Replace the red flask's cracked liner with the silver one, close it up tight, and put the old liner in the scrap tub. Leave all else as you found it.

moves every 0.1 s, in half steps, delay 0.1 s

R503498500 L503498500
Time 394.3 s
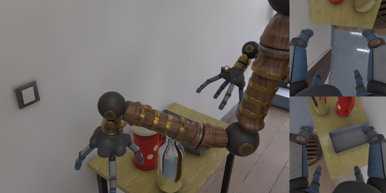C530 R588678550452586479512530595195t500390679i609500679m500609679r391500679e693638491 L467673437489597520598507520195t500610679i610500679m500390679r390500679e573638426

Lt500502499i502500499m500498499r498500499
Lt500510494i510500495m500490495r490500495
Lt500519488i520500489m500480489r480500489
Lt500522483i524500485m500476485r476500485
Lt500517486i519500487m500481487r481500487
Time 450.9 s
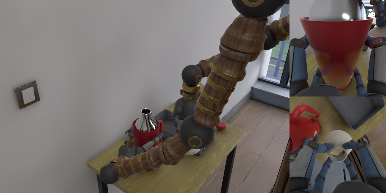C530 R543688505500600500580501440052t500466678i536500678m501537679r465500678e633599554 L498715513550518585568431475165t500593680i590495680m506409680r412506680e540635432

R459400512 Lt504467501
R459398512 Lt504467501
R457400510 Lt504467501
R455402510e453446511 Lt504467501
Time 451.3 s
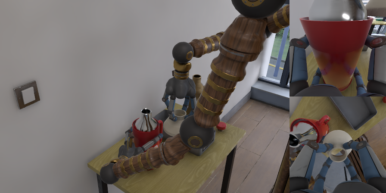C530 R532663508500600500580500440052t500466678i536500678m501537679r465500678e623587558 L498715513550518585568431475165t500593680i590495680m506409680r412506680e540635432

R446408511e446444506 Lt504467501
R434418516e441448495 Lt504467501
R420438514e434452483 Lt504467501
R407464514e427454471 Lt504467501
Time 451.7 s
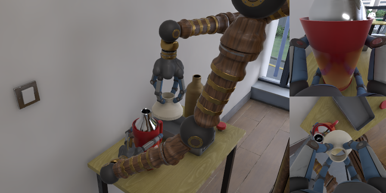C530 R516645511500600500580500440052t500466678i536500678m501537679r465500678e609575557 L498715513550518585568431475165t500593680i590495680m506409680r412506680e540635432

R407492514e431470460 Lt504467501
R423518511e444486457 Lt504467501
R449544509 Lt504467501
R479564506 Lt504467501
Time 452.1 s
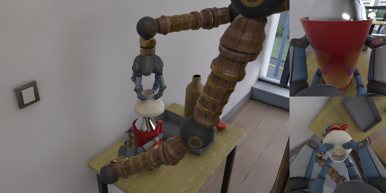C530 R499648513501600500580499440052t500466678i536500678m501537679r465500678e596571548 L498715513550518585568431475165t500593680i590495680m506409680r412506680e540635431

R500572503 Lt504467501
R506564501 Lt504467501
R507554500i456501472m498455471 Lt504467501
R504548499 Lt504467501
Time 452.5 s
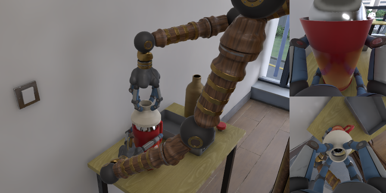C530 R498663514501600500580500440052t500466678i536500678m501537679r465500678e597577544 L498715513550518585568431475165t500593680i590495680m506409680r412506680e540635431

R503540498 Lt504467501
R503528500 Lt504467501
R504518499 Lt504467501
Lt504467501
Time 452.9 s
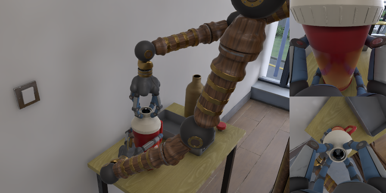C530 R498670514500600501580500440051t500466678i536500678m500537678r465500678e597580542 L498715513550518585568431475165t500593680i590495680m506409680r412506680e540635431

Lt504467501
Lt504467501
Lt504467501
R505502496500508500500 Lt504467501
R505502496500524500500e496500495 Lt504467501
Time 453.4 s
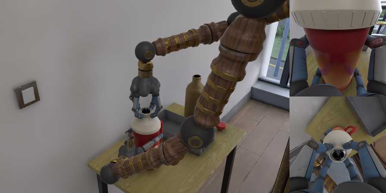C530 R498670514500600500580500440051t500466678i536500678m500537678r465500678e597580542 L498715513550518585568431475165t500593680i590495680m506409680r412506680e540635431

R505502496500546500500 Lt504467501
R505502496500568500500 Lt504467501
R505502496498584501500 Lt504467501
R505502496498594501500 Lt504467501
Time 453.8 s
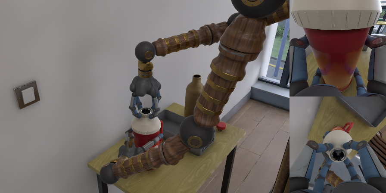C530 R498670514500600501549501413051t500466678i536500678m501537678r465500678e598583540 L498715513550518585568431475165t500593680i590495680m506409680r412506680e540635431

R505500496499598498500 Lt504467501
R505500496499598498500 Lt504467501
R503500498500598500500 Lt504467501
R505500496500598500500 Lt504467501
